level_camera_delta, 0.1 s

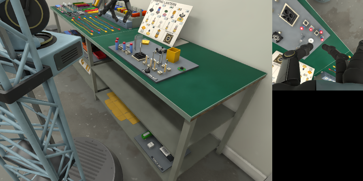R -91 275 1120, -5 100 1, -96 -5 27, 28, tips 0 -27 176, 30 126 155, 0 25 178, -30 126 155. Camera 1288, 1 60 80, 100 -2 0

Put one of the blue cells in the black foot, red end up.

R483552521501497502499t500500500i500499500m500500500r500499500
